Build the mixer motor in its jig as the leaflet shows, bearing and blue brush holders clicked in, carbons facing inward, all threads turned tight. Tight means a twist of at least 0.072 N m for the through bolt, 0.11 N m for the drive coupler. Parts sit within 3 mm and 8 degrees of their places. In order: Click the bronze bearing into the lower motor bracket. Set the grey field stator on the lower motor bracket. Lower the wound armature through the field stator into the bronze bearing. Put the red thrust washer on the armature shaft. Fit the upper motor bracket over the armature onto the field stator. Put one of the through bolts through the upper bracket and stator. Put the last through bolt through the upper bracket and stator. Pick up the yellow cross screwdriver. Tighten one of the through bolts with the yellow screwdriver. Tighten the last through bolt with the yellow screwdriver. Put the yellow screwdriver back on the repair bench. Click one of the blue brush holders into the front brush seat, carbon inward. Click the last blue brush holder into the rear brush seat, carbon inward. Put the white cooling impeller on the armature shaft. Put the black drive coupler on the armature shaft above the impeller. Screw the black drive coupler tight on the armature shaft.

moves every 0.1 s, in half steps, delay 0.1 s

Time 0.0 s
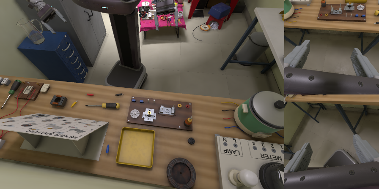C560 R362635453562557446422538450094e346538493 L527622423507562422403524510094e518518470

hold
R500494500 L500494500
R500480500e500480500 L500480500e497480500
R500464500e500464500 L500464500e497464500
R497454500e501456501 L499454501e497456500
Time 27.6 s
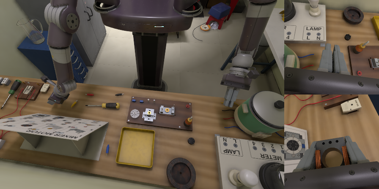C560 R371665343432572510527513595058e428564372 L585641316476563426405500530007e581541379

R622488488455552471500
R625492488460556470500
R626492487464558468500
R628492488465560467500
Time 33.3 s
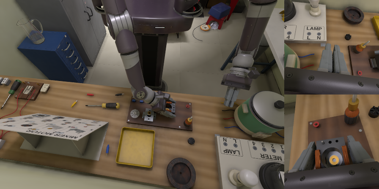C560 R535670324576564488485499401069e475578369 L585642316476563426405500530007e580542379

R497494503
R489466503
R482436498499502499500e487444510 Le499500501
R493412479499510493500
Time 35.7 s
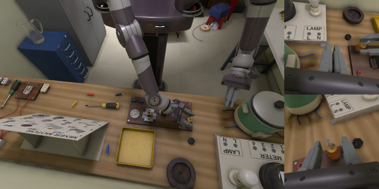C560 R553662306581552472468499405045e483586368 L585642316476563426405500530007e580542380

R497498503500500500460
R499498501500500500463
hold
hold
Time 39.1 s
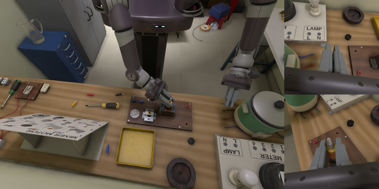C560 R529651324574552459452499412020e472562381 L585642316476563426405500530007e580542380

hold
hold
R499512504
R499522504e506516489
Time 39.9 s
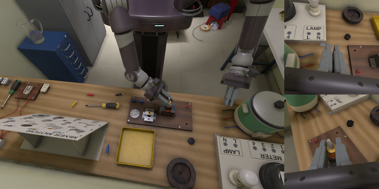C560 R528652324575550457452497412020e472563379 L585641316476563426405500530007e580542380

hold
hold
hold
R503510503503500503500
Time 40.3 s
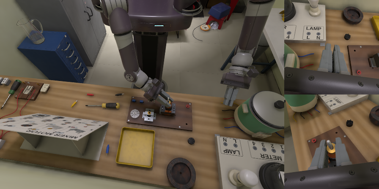C560 R528653324576549457452497412020e472564378 L585641316477563426405500530007e580542380

R499494501500500500500
R499490499
R500488497499500499500
hold
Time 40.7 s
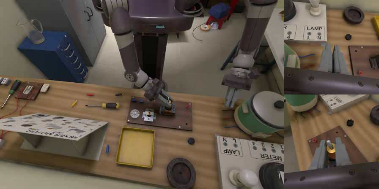C560 R528652324575550458452498412020e472562379 L586642315476563426405500530007e580542380

hold
R500490500500500503500
R503486500506500509500
R503486500508500511500
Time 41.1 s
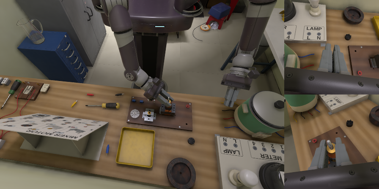C560 R528650324574553458452498412020e472560379 L585642315476563426405500530007e580542380

R501490501508500514500
R501492504507500513500
R501492501506500509500
hold
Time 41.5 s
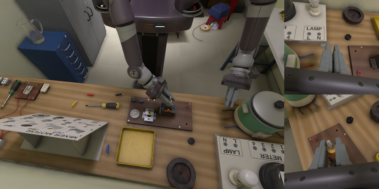C560 R529649324568562462452498412020e474554379 L585642316476563426405500530007e580542380

hold
hold
R499508501
R500516503
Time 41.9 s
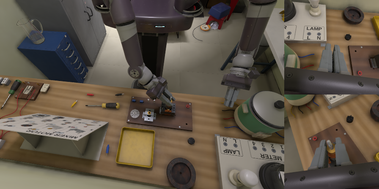C560 R529649324568562462452499412020e474554379 L585642316476563426405500530007e580542380

R500516503
R499510501
hold
hold
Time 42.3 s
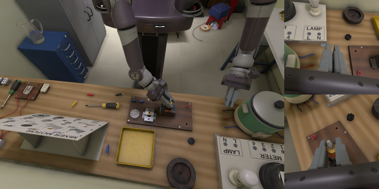C560 R529653323568562462452499412020e475558378 L585642315476563426405500530007e580542380

hold
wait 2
R497508503
R497516503
R499514501
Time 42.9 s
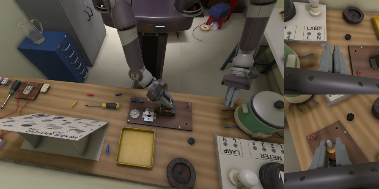C560 R529654324568562462452499412020e475559378 L585642316476563426405500530007e580542380

R499506501
R497504503
R497506503
hold
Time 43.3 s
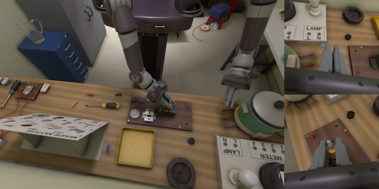C560 R529657323568562462452499412020e475561377 L585642316476563426405500530007e580542380

R499502501
hold
hold
R499502501
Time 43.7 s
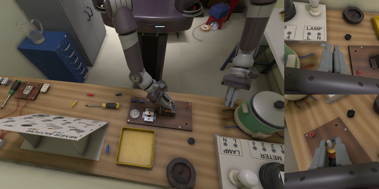C560 R529658324568563462452499412020e475562377 L585642315476563426405500530007e580542380

R499508501
R499510501
hold
hold
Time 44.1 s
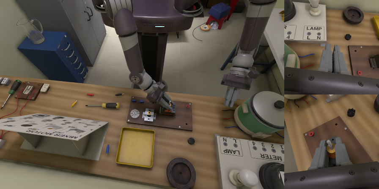C560 R529659324568562462452499412020e475563377 L585642316476563426405500530007e580542380

hold
R499500501500500500511 L497498503500500500533
hold
hold
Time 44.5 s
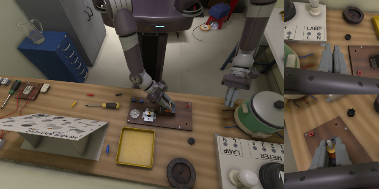C560 R529659323568562462452499412025e475564377 L585642316476563426405500530015e580542380

hold
R496494504 L497498506500502500500
R483476511 L483506519503510497500
R463456516500502500500 L464518535506520494500
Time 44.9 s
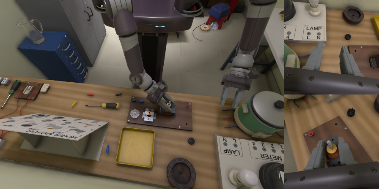C560 R529659323568562462452499412031e475563377 L585642316476563426405500531040e580542380

R435446519503512503500 L444530551509532494500
R412444518506520506500 L428540567510542496500
R395444515507528507500 L422544575510546496500
R384448512508534509500 L425546572507544499500
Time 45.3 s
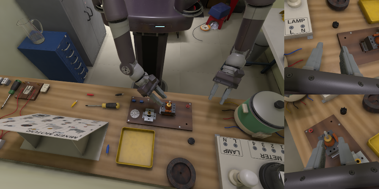C560 R516648327564564458445499416031e468550382 L574649326462568437415501552040e580543380

R378448512508538509500e473460524 L435550551504536499500e510534479
R380448513506538506500 L449550527503526500500
R378446512504538504500 L466544508
R378448512503538503500 L482532498500504500500
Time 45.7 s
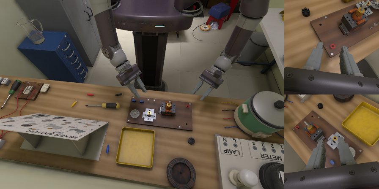C560 R486635330545570444422500437031e456531392 L559661338447570453433499574040e581553375

R378448512500540503500 L492516497
R377446513497540503500 L497504500
R377446513496538501500 L500498503
R380446511494538500500
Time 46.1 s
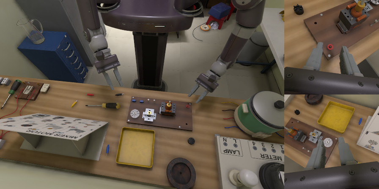C560 R460624333527569433408499462031e447520400 L557664337446570453434499575040e581556374

R384448509493538498500
R392452509493534498500
R412462510493528498500
R433470509493520498500
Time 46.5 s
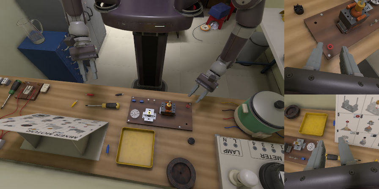C560 R436613335510565425401499486031e441512404 L557664337447570453434499575040e581556374

R455480505496514499500
R472486502497510500500
R486494503
hold
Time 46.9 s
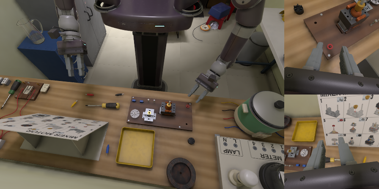C560 R427609336504563422400500495031e440510406 L557664337447570453433499575040e581555374

R499498501
hold
L497500500
L492514494
L483530488503502500500
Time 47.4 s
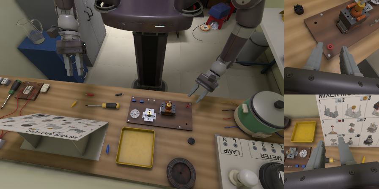C560 R427609336503563422400500496031e440510406 L557665337447570453434499575040e580557374

L479538481
L479538481503502500500
L482532487
L487524490
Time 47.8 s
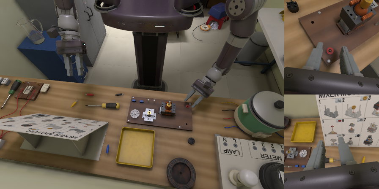C560 R427609336503563422400499496031e440510406 L553673333445571456435497576040e578565369

L493510496
L497500500
hold
hold
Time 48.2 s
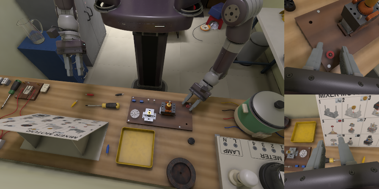C560 R427609336503563422400500496031e440510406 L551676332446571456435497576040e577566368

L501500501500500500460
hold
L499498501
hold
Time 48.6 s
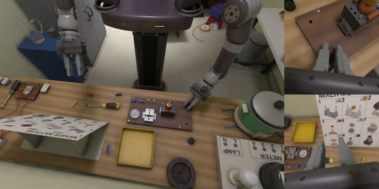C560 R427609336503563422400500496031e440510406 L551676332446571456435497576017e577567368

hold
hold
L500476503
L497452500
L480438497500504500500
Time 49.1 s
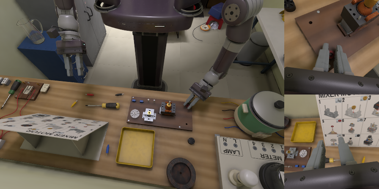C560 R427609336503563422400499496031e440510406 L551672332446572456434497576016e576561369

L461432494500508500500
L439428489499510501500
L423422483499512501500
L417422483500514503500
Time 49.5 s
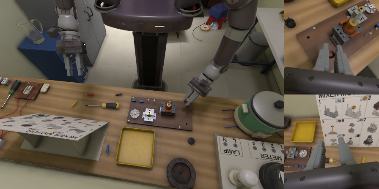C560 R427609336503563422400499496031e440510406 L542658329444572458439498579016e566546368

L420426483500514503500
L428438486500512503500
L441458488500510503500
L465492492
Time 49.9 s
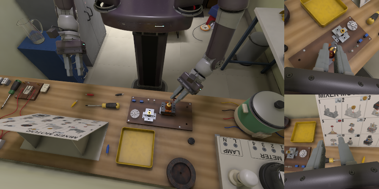C560 R427609336503563422400500496031e440510406 L527645326441572463445498584016e558537368

L486518497
L497518500499502501500
hold
hold
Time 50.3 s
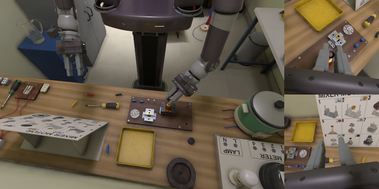C560 R427609336503563422400500496031e440510406 L522646325439571465448497585016e555539367

hold
L503502506499500499500
L506506509497500497500
L504508507
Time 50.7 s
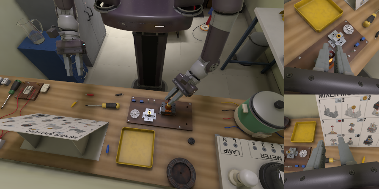C560 R427609336503563422400500496031e440510406 L523646326440571465448498585016e555539367

L500508503
L500508500
L500508503
hold
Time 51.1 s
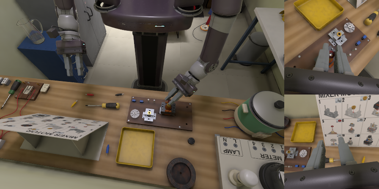C560 R427609336503563422400500496031e440510406 L523648326440572464448499585016e555541367

hold
hold
L500508500
L500518500
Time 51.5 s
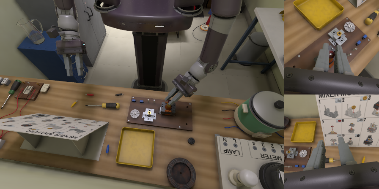C560 R427609336503563422400500496031e440510406 L523650326440572464448499585016e555542366

L500516503
L500508503
L500506503
L500508503
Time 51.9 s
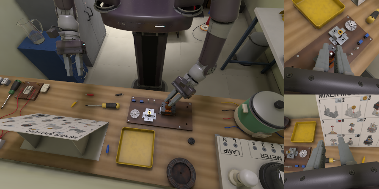C560 R427609336503563422400500496031e440510406 L523653326440572464448499585016e555545366

hold
hold
hold
L501508501
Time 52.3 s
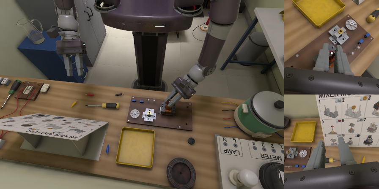C560 R427609336503563422400500496031e440510406 L523653326440572464448499585016e555545365

L501518501
L501514501
hold
L500498503
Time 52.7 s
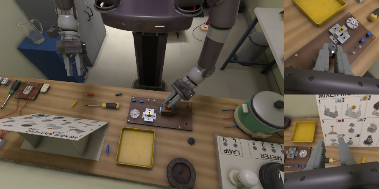C560 R427609336503563422400500496031e440510406 L523656326440571464448499585016e556548365

hold
R500498503499500499540 L499498501499500499512
R500498503499500499540
R500500503500500500540
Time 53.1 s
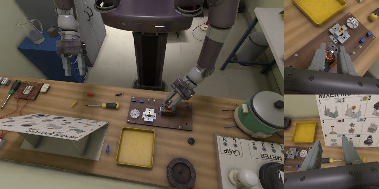C560 R427609336503562422400500496071e440510406 L523656326441572464448500585028e555548365

R500500503500500500520
hold
hold
R503500500501498501500 L503496503
R517510497506490503500 L514478509500498500500
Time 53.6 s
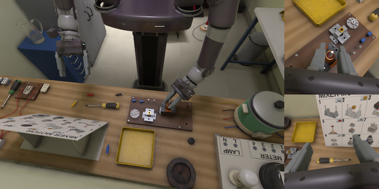C560 R427609336503563422400500496091e440510406 L523656326440572464448500585028e556548365

R537526492510480504500 L530460510500494500500
R562544487515464507500 L555458505503482497500
R584560483518450510500 L582464496503468494500
R595568480518444507500e499518462 L602474485503454494500e535466516
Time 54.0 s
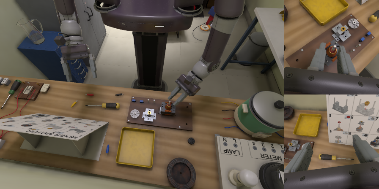C560 R435615334513569429402497480091e440513400 L530650327444573460442500582028e559541368

R599570479515440505500 L612484478501444496500e535478513
R599570479511436500500 L614488474497442497500e531490520
R601570481507436496500 L614488474493442498500e531496515
R599570482503436492500 L611486477489442503500
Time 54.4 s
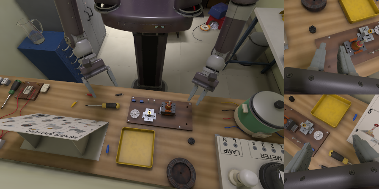C560 R459633328541578452425499434091e442527380 L556645321468573440413502549028e568536373

R598566481497436489500 L605486479487446504500
R599566482495436489500 L589486483487456504500
R598568483493440487500e530588410 L571488487487466504500
R584566486492452486500e530586418 L551490490489476503500
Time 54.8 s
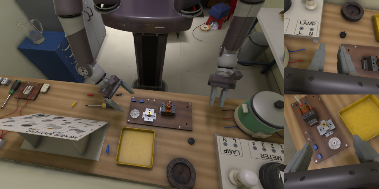C560 R481648322564574477465502406091e448545361 L577642317490567426401501515028e573537376

R567564488492466486500 L533496494491484503500
R547550494493482487500 L514496500
R527534499495496489500
R511518500497500491500 L499496504500498500500
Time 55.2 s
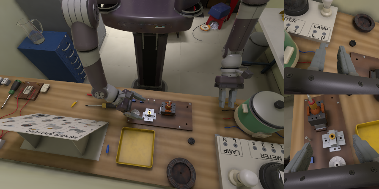C560 R494660320573567490486500401091e452559355 L583642315496563422400500505028e575539377

L499498501
hold
R499498501
R500500503
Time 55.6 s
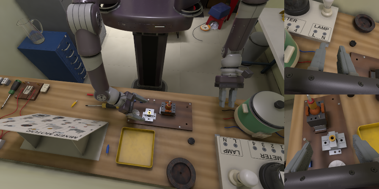C560 R496663319576565489486499401091e452563355 L583642315496563422400500504028e574539377

R510514502
R520528498
R526536495
R527536496
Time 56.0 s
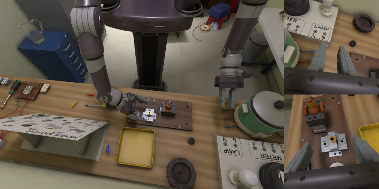C560 R499667319576565489486500401091e455569354 L583642315496563422400500505028e574539377

R521530499500502503500
R514522500
R508510500
R501500501499500499500
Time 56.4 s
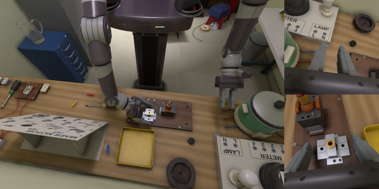C560 R504674318575565489486500401091e458574355 L584642315496563422400500505028e574539377

hold
hold
R499498501500500500460
R499498501500500500460
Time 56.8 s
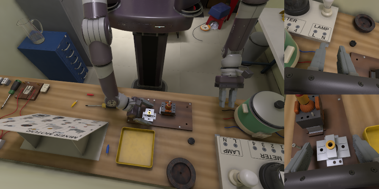C560 R504674318575565489486499401091e458575355 L583642315496563422400500505028e574539377

R500498503500500500460
R500498503500500500490
R497498503500500500490
R497498503500500500490
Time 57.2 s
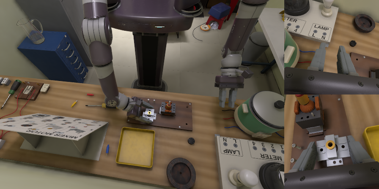C560 R504674318575565489486500401069e458574355 L583642315496563422400500505028e574539377

hold
hold
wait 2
R499472501500500506500
R499442501501500510500
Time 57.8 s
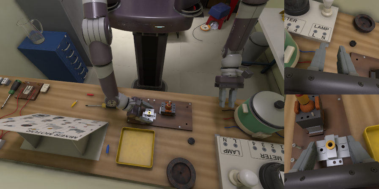C560 R504672318574566489485499401069e458571355 L583642315496563422400500505028e574539377

R501412501
R510388504500498503500
R524382510
R542390515501498499500
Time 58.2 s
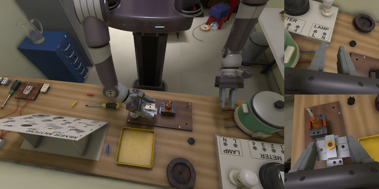C560 R505653318571569488485498401069e460555356 L583642315496563422400500505028e574539377

R573424521500500492500
R596462527499500487500
R587506527499500490500
R562538521
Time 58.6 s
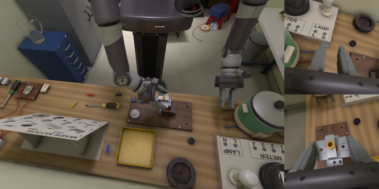C560 R524641323575565488485499401069e471543361 L584642315496563422400500505028e574539377

R532546513
R508540506499500499500
R499522504
hold
